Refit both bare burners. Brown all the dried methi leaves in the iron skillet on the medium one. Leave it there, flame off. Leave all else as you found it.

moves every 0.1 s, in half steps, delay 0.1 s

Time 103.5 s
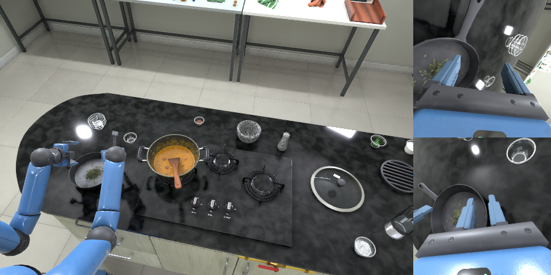C550 R391756440460573556591522536028e415728329 L350752437505575566512434574084e327750333

L473510453504550558500
L474508452501548558500
L477508455500544556500
L480508460498538547500
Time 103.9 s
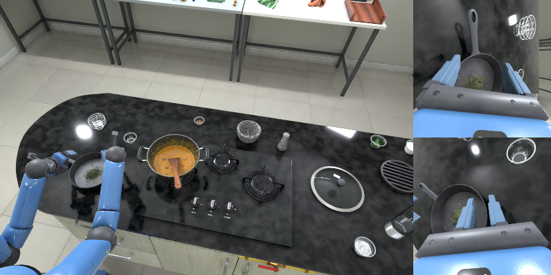C550 R391756440460573556591522536028e415728329 L343755426496574567569454555084e322750319

L486506469499532537500
L490504478499522527500
L493502486500514517500
L495500493500508510500
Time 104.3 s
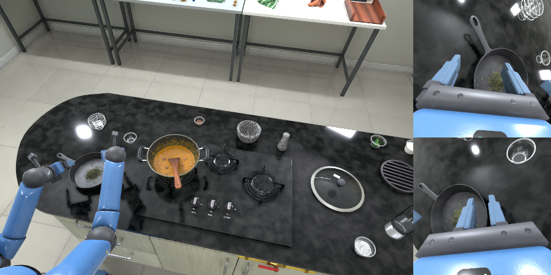C550 R391756440460573556591522536028e415728329 L340756420491573568588474540084e320749313

L499500498499502503500
hold
L500500500
R500502500 L500504500500500500460
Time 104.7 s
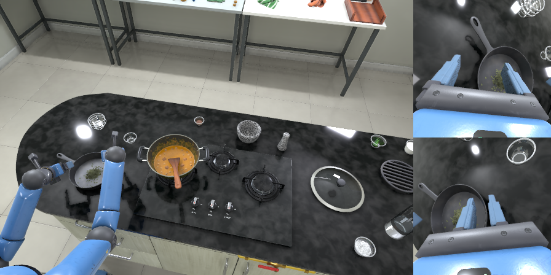C550 R391756440460573556591522536028e415728329 L340756419491573568590477537084e319749312

R496518498 L503518501500500500460
R493536497 L507534503500500500460
R491544497499498503500 L511544505
R491544497 L511544505500500500469
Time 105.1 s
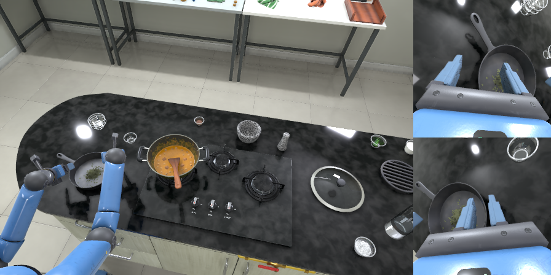C550 R390760440460573556591522536028e415729328 L340760419490573568590477537071e319748311

R492542496 L508540504
R492538496 L508536502
R493534497 L508534502
R493530497 L506530501
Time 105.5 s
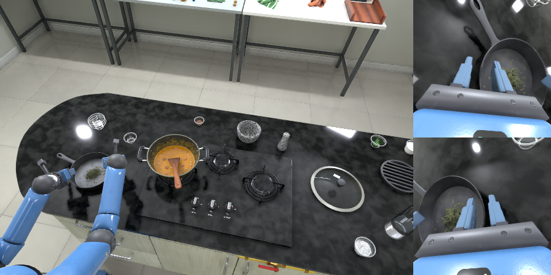C550 R388769439459573555590523537028e415730327 L343769420490573568590477537040e318748310

R496516498 L503518501
hold
hold
L500498500
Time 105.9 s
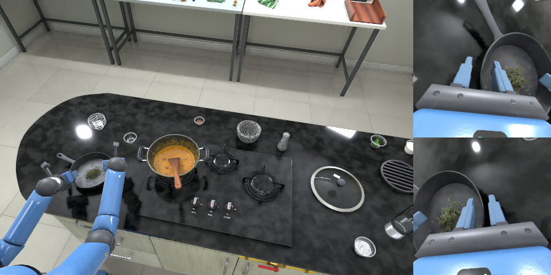C550 R387773439459572555590523537028e414730326 L343773421490573568590477537040e317748309

hold
hold
R500500500500500500472 L500500500500500500460
hold
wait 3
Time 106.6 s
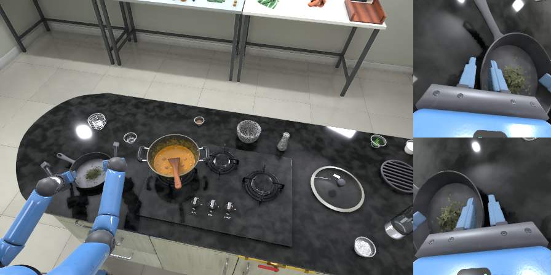C550 R387773439459573555590523537021e414730326 L343773421490573568590477537019e317748309

hold
hold
hold
hold
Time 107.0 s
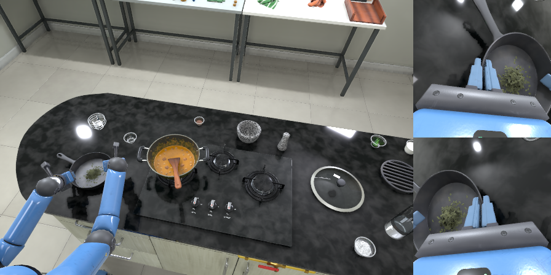C550 R387773439458572555589523538008e414730327 L343773421491573568590478536008e317748309

hold
R501474502 L499474498
R501448502 L498448501
R500426514 L498426511
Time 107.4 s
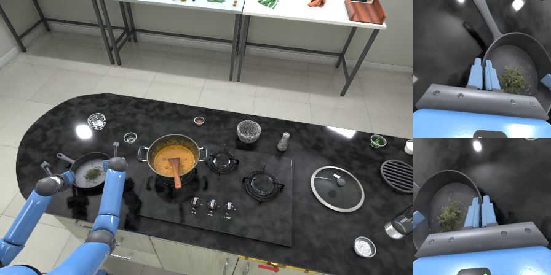C550 R387770439458573554589523538008e414730327 L343770421491573567591478536008e318748311

R498424526502502499500 L496420519503496501500
R498420547 L498420540
R504424565502500499500 L504424558502494499500
R520428571502500499500 L520428561502494499500
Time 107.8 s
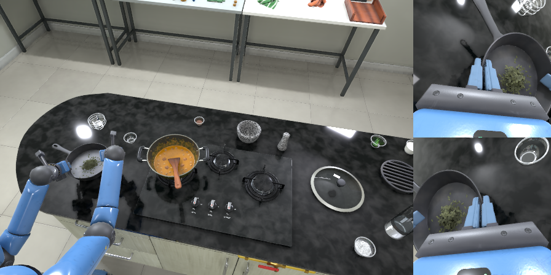C550 R387755446457573554589523539008e414720337 L343755428490573567590478537008e325750325

R539430563502500499500 L539430553503494501500
R559434544 L558432535
R576438526502502499500 L574438520503496501500
R586444512502502499500 L584442506
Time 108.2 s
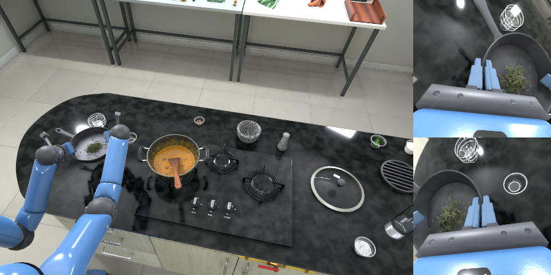C550 R396741459456573552588523542008e420705348 L353741439488573567589478540008e334748345

R588450505502502499500 L587448499502496499500
R591458498 L589456495
R592464493 L590462489
R593468487 L591466484
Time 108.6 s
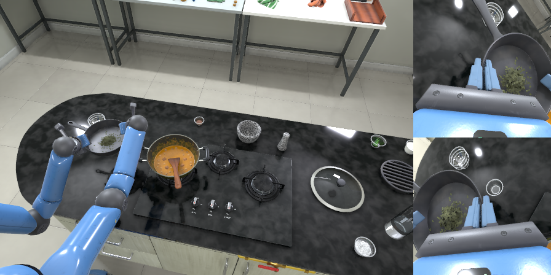C550 R413732460455573552587523542008e428700350 L370732439487573567588478541008e344745353

R594468482 L592466478
R595470476 L591470474502500499500
R594474472502506499500 L590472472502502499500
R597478468502508499500 L591476469502502499500
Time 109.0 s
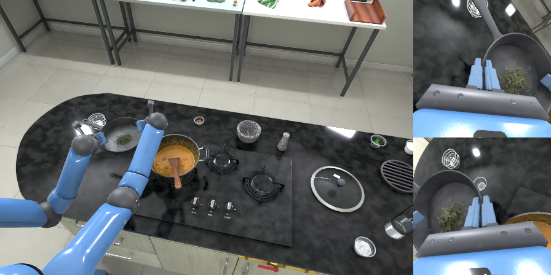C550 R435726455456573552588523542008e441697348 L392726436487573567589478541008e359738357

R596480466 L592478468502502499500
R596480463502508499500 L591478467502504499500
R597480460502508499500 L590478465502504499500
R597484458502510499500 L590482462502504499500
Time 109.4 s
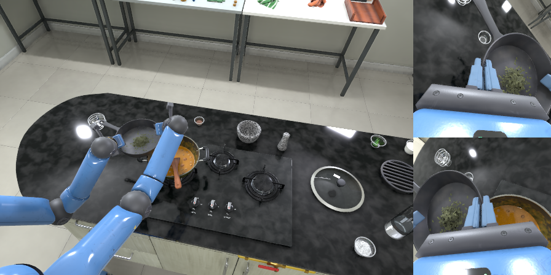C550 R454722449457573553589523540008e448697346 L410722431489573568590478538008e368733357

R596484456502510499500 L589482461502506499500
R596484453502510499500 L589482461502506499500
R596484453502510499500 L589484461502506499500
R597486451501512497500 L590486458502506499500
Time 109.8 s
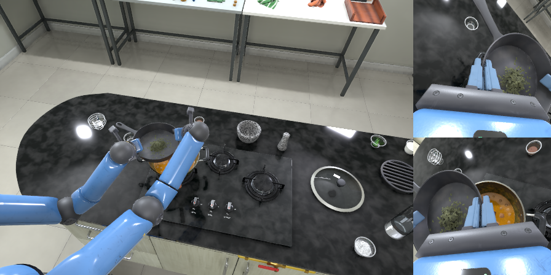C550 R475719440459572555590524536008e459696341 L431719423492573568591478534008e380727355

R598488448501512497500 L589486456502508499500
R595488444502512499500 L588486455502508499500
R594490443502512499500 L586488453502508499500
R593490441501514497500 L586490453501508497500
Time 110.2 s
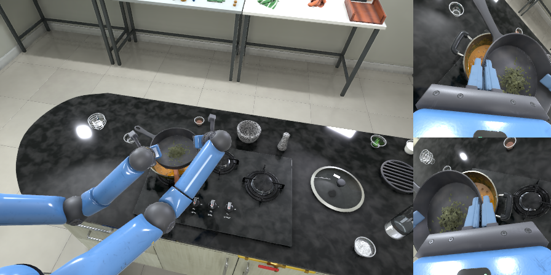C550 R496717429462573558592524530008e469695335 L451717415496573568593478529008e390718351

R594492438501514497500 L586490453501510497500
R592492437502514499500 L585490451502510499500
R589494439502512499500 L581492449502508499500
R575494446501512497500 L569494455501508497500
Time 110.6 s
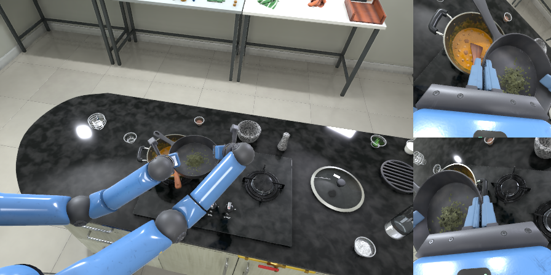C550 R516716416467572560594524523008e478692327 L470716406501573569595478522008e400708347

R557494459501510497500 L549494466501506497500
R529496478 L524494481
L503494493
R498496501
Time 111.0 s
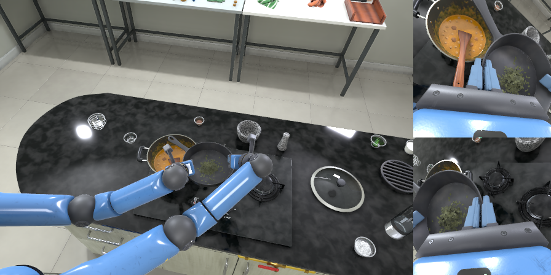C550 R529716407470572562595524519008e484688322 L482715399505573568596478517008e405699344

hold
B500499500
R502496499502504499500 B500496501
B500492504
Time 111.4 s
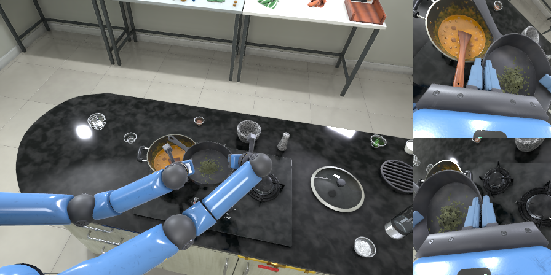C550 R529716408470573562595523519008e484688323 L482715399505573568596477517008e405699344

B500486506
B500480508
L498498494 B500474511
R503498498 B499469513
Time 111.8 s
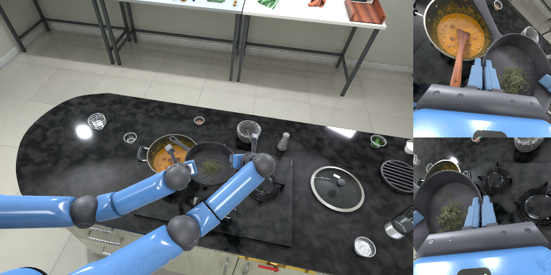C550 R531716407469573561595523520008e488688322 L485715398504573568596477519008e409699341

B499465515
B499461517
B500457519
B500453520
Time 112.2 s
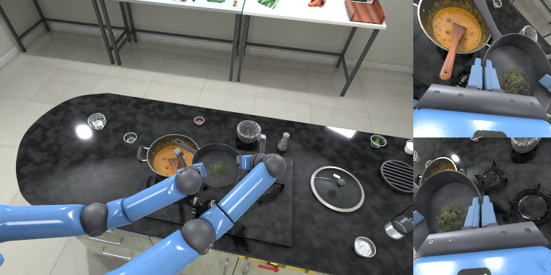C550 R539716406466573560594524525008e502688318 L493715395500573569594477524008e422699333

B500450521
B499446523
B499445524
B500444524
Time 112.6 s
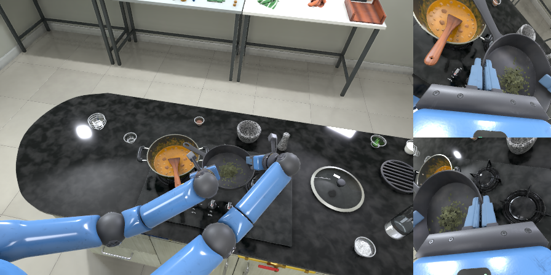C550 R548716406462573557592524531008e515688316 L503715392496573568593477529008e434699327

B500443524
B499442524
B499442525
B500444524
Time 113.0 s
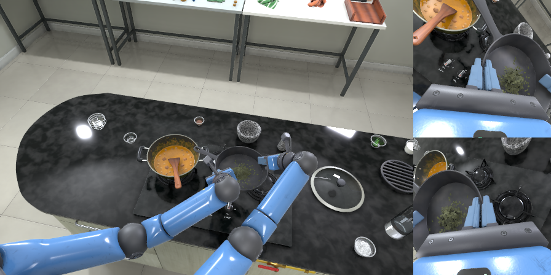C550 R561716407458573554589524538008e538688314 L517715389491573568590477537008e456699317

B500445523
B500447522
B500450522
B499453521
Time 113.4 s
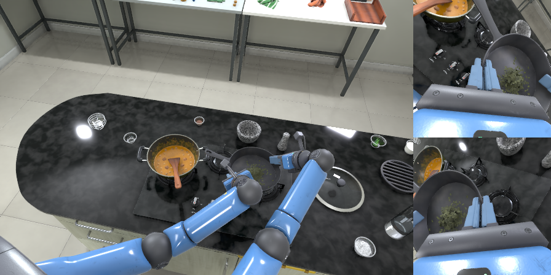C550 R572716408454573551586524545008e555688314 L530715387486573567587477543008e473699312

B499456519
B499460517
B500465515
B500470513
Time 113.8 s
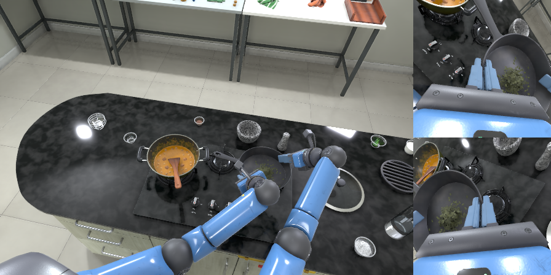C550 R581716409451573548584524549008e568688315 L540715386482573566585477548008e487699308

B500475511
B499480508
B499485506
B500491504
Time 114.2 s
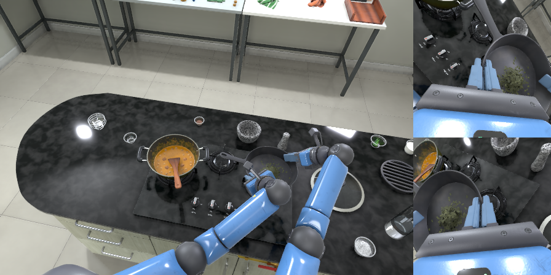C550 R585716411450573547582524552008e574688315 L545716386480573566583477551008e492699306

hold
hold
hold
hold
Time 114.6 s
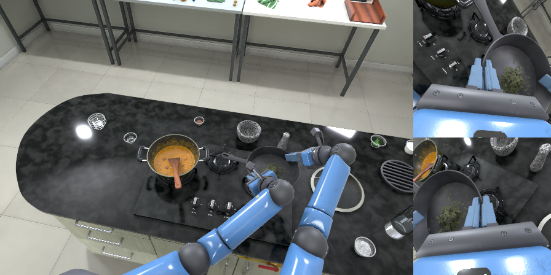C550 R586716411449573547582524552008e575688315 L546715386480573565583477551008e494699306

hold
hold
R509508499502512499500 L501510509500510500500
R517522503501522497500 L499526527500518500500
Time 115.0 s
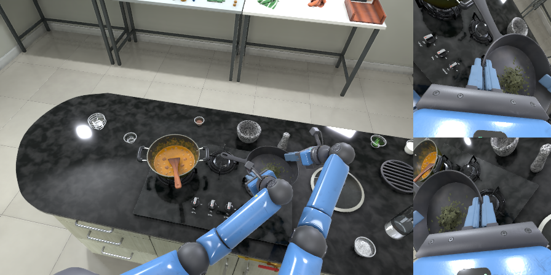C550 R586716411449573547582524552008e575688315 L545715386480573565583477551008e494699306

R518538505502528499500 L500542539500524500500
R519542506502530499500 L501546543503526501500
R517546503502532499500 L501550543503526501500
R516544501502532499500 L501546540502526499500
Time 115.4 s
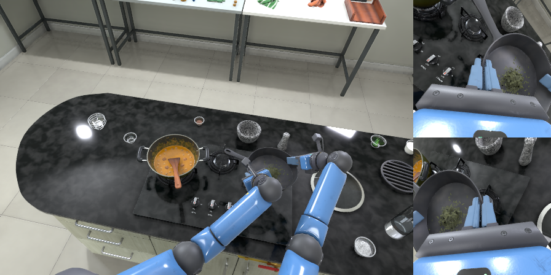C550 R590724412459573555590523537008e574697312 L546724394492573568591477535008e489704309

R513546498502532499500 L501546540500526500500
R513544498502532499500 L501546540500526500500
R509546496502532499500 L501548540502526499500
R508544497503532498500 L501548540502526499500
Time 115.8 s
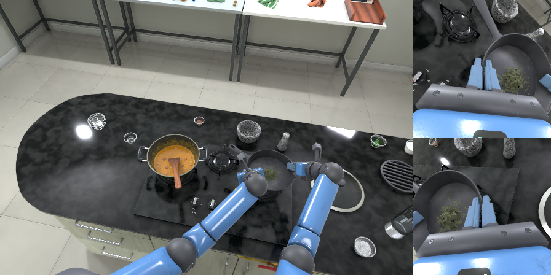C550 R594735412472573562596523517008e570708307 L547735405506573568596478515008e484707313

R505544497502532499500 L501546540502526499500
R502542496502532499500 L500544539502526499500
R499538496502528499500 L500538532500522500500
R499528496502522499500 L500528524500516500500
